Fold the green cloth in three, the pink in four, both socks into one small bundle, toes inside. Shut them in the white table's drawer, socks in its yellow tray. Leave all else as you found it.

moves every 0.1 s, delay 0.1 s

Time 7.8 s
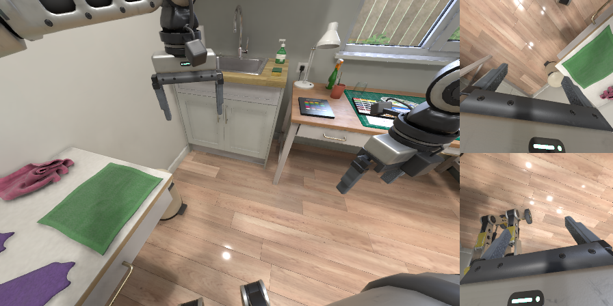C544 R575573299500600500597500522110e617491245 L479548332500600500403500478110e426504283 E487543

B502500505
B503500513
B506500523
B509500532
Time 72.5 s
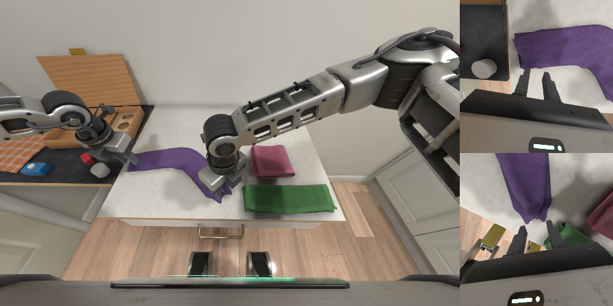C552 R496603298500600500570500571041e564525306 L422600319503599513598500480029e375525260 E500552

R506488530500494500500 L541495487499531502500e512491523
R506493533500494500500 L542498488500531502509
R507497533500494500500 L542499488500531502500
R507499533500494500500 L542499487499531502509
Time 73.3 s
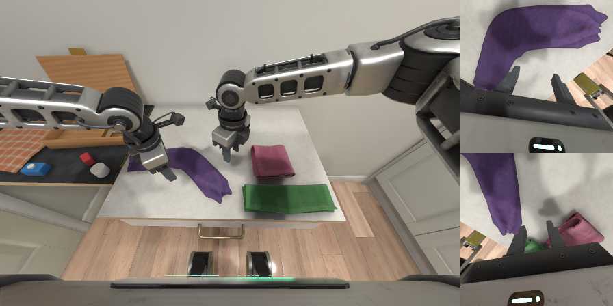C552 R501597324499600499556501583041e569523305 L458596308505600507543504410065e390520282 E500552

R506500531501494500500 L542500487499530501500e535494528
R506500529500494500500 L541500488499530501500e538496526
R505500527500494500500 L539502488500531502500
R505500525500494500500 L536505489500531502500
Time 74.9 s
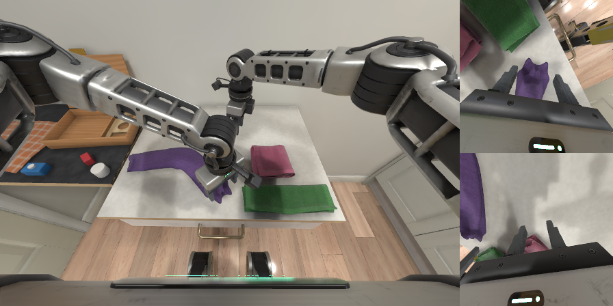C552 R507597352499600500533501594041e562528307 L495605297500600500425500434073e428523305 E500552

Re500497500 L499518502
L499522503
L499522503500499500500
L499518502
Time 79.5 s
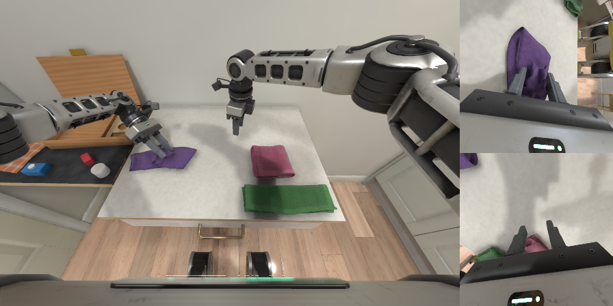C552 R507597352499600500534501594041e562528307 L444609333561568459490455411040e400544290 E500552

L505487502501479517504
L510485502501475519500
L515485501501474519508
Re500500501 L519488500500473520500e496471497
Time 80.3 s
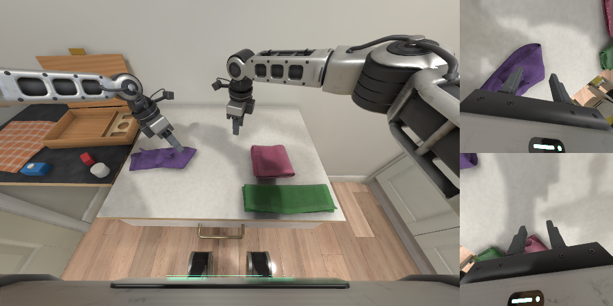C552 R507597352499600500534501594041e562528307 L456600333531595495568475431055e393522286 E500552

L513502498500473520500
L510502499500473519500
L508501499501474519503e534491519
L506500499501477517500e529496515
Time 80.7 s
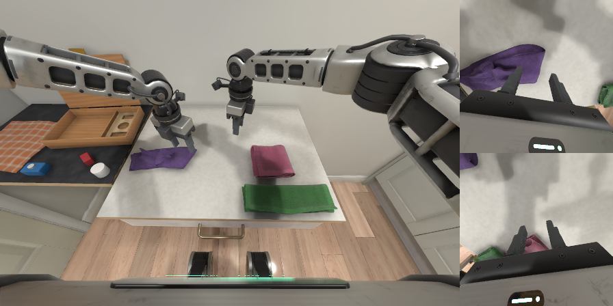C552 R507597352499600500534501594041e562528307 L461601333502600503593499463055e406513294 E500552

L504500498501482513500e525499512
L502500499500490507500e514499506
hold
hold
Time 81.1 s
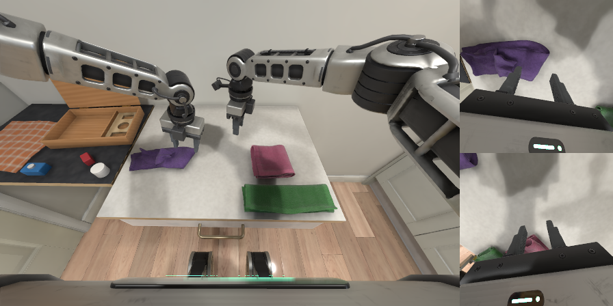C552 R507597352499600500534501594041e561528307 L463600332486599502598514484058e416512299 E500552

hold
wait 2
L500507501
L501514503
L501521504
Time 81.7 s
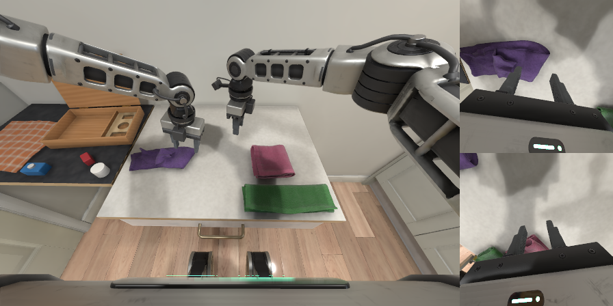C552 R507597352499600500534501594041e562528307 L463602333486599502598514484058e416512299 E500552

L501524505
L501522505
L501518504
L500512503
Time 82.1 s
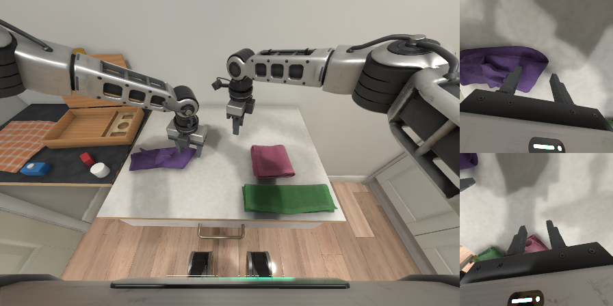C552 R507597352499600500534501594041e562528307 L463612335486599502598514483058e419518301 E500552

L500508501501500500485
L497504501
L494502501500500499485
L491501501
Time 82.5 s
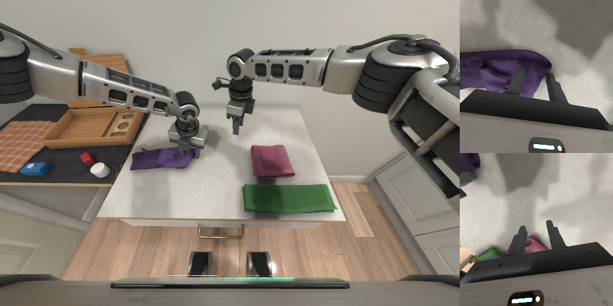C552 R507597352499600500534501594041e562528307 L462614335486599503598514484031e419520302 E500552

L491502501500500500490
L490503501500500500490
L491504501500500500490
L492504501500500500490
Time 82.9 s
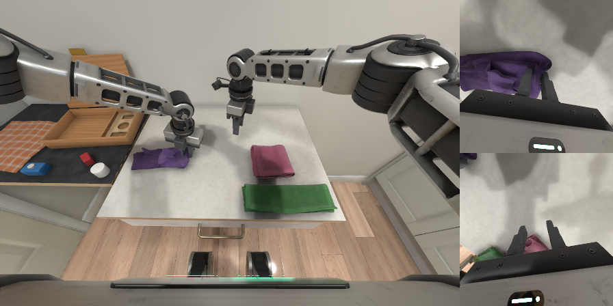C552 R507597352499600500534501594041e561528307 L459614336487599503598514484011e416520301 E500552

L495504500499500500495
L497504500499500501495
L498504499
hold
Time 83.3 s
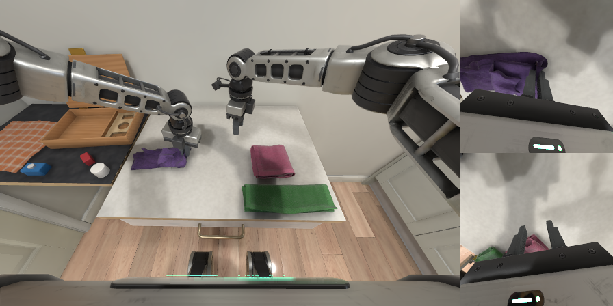C552 R507597352499600500534501594041e562528307 L458614336486599503598514483006e416520301 E500552

hold
hold
L496494499500499496500
L494483499500497492500
L489474499500495490500
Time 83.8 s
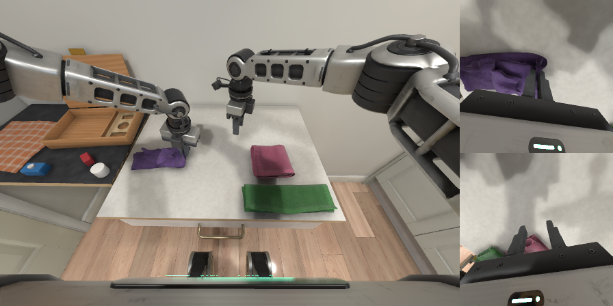C552 R507597352499600500534501594041e561528307 L457612336490599503598511485006e414520300 E500552

L485470498500495489500
L477470498500495488500
L470471498500495487500
L462476497499494487500
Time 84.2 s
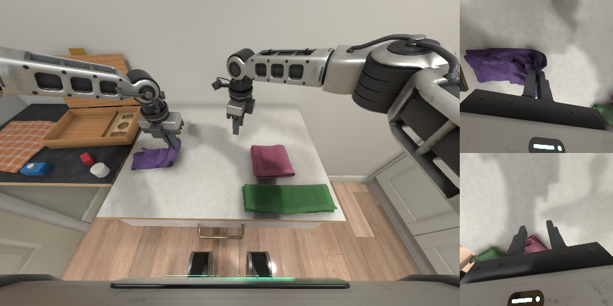C552 R507597352499600500534501594041e562528307 L449600335506600503599494492006e400516291 E500552

L458482497499494486500
L456491497499494486500
L457499496498494486500
L461508496498495486500
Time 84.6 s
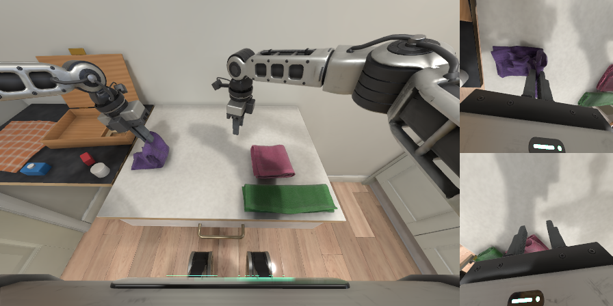C552 R507597352499600500534501594041e562528307 L432593334526596504596474501006e384519274 E500552

L466515498498495487500
L474521499498495488500
L481523499498495489500
L488524499498496490500
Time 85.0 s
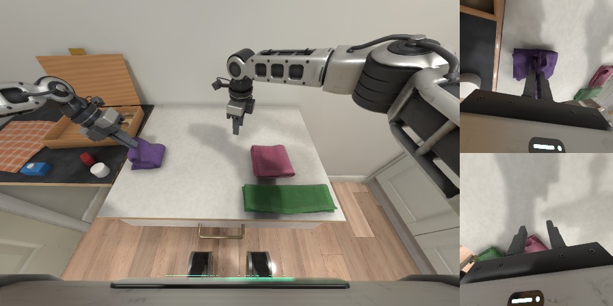C552 R507597352499600500534501594041e562528307 L418600333544590503589456509006e378525266 E500552

L494522500499497491534
L498513500
L500504500500500498500
L501498500
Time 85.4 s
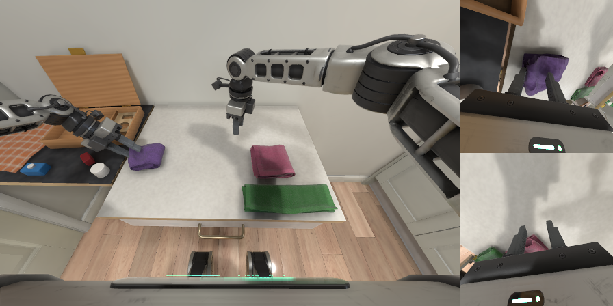C552 R507597352499600500534501594041e562528307 L416607333553585504584447513040e378530266 E500552

L501496500499500501500
L502490500499500508500
Re500500501 L506484500498500515513e502482503
L517480500498500522500e507474511
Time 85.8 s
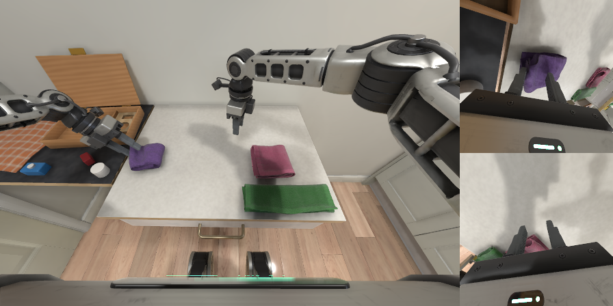C552 R507597352499600500534501594041e562528307 L417604333547588503587453513041e378529266 E500552

L528480502498500527511e516472524
L530486502498500530500e525474534
L527492502498499530500e531484539
L520496501498499527500
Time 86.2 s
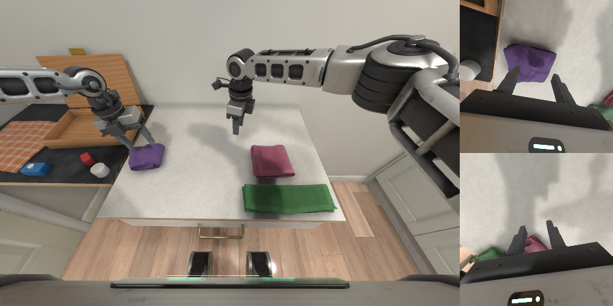C552 R507597352499600500534501594041e562528307 L427598333509600500599491514064e384518275 E500552

L513498501498499523500
L506499501499499514500
L502500500500500505500
hold
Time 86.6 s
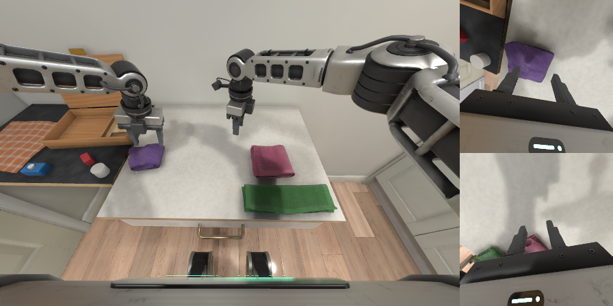C552 R507597352499600500534501594041e561528307 L432597334481598498597519515064e396514287 E500552

hold
L501508499
L502516497
L502525496499500500500
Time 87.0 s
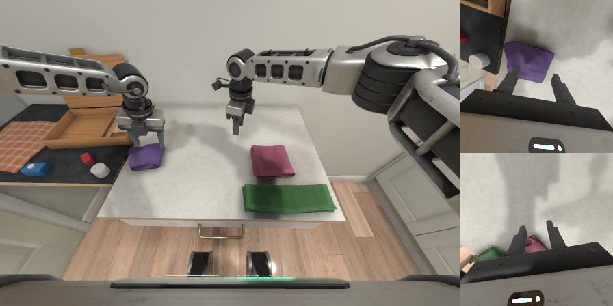C552 R507597352499600500534501594041e562528307 L432599333481598498597519514064e396515288 E500552

L503528495
L503527496
L502521497e500517502
L501514498e498516500
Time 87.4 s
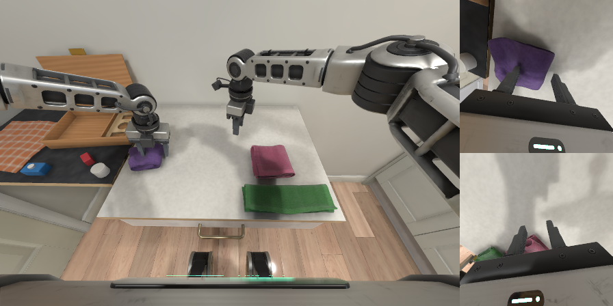C552 R507597352499600500534501594041e562528307 L434610332481598497597519514064e398520290 E500552

L499508499500500499484e499508500
L496504499e497503498
L493503499500500500484e495501496
L491503498
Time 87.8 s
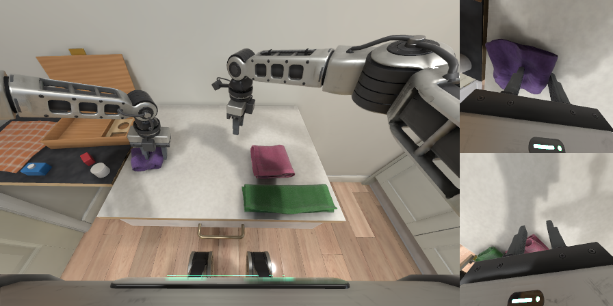C552 R507597352499600500534501594041e562528307 L432613331481598497597519514035e397524290 E500552

L491504498500500500490
L489504498500500500490
L489505498499500500490
L491506498499500500490
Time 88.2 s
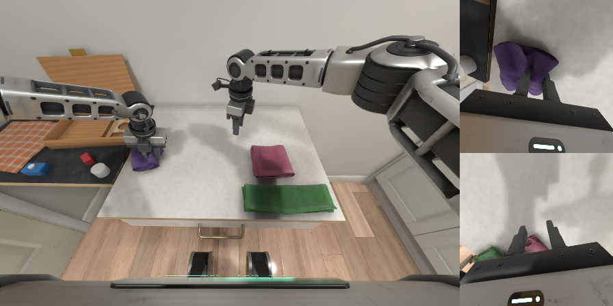C552 R507597352499600500534501594041e561528307 L429613331481598498597519514017e395524288 E500552

L495506498499500500491
L496506498499500500492
L497507498499500500494
L497507498499499500493
